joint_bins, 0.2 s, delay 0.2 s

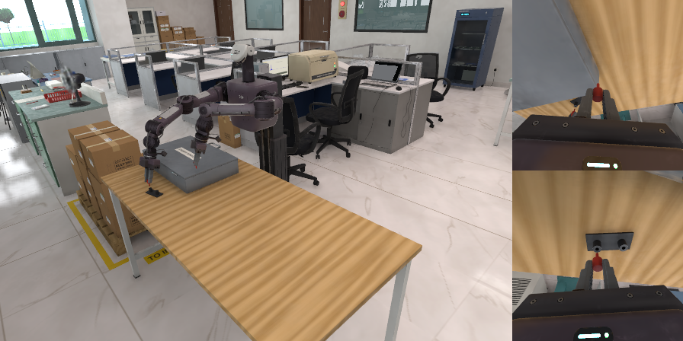R joints 88 0 -107 30 -60 8 109, 727 -64 875, 32 10 -94, -29 96 0, 16. L joints 105 43 -101 108 -71 -2 130, 532 125 975, 31 -15 -94, 42 91 -1, 16. Torso joints 701. Base. Camera 1251 1528 1674, -56 -70 -44, -77 64 -5

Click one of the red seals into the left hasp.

126 127 130 125 128 127 126 0 130 127 121 129 134 127 129 0 134 128 128 128
